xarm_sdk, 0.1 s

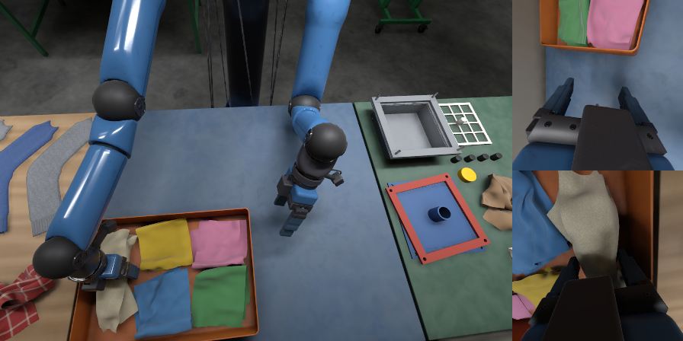R 758 -314 22, 16 1 -99, 5 -100 0, 74. L 620 110 135, 47 -24 -85, -88 -5 -47, 85. Base. Camera 738 10 704, -39 5 -92, 0 100 6
right.set_servo_cartesian([758.0, -314.4, 21.7, 179.9, -9.0, 3.0])
right.set_gripper_position(671)
left.set_servo_cartesian([620.0, 110.3, 134.9, -151.2, -13.9, -94.2])
left.set_gripper_position(772)
base.move(0.0, 0.0, 0.0)

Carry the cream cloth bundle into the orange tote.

right.set_servo_cartesian([758.2, -314.4, 23.3, 179.9, -9.1, 3.0])
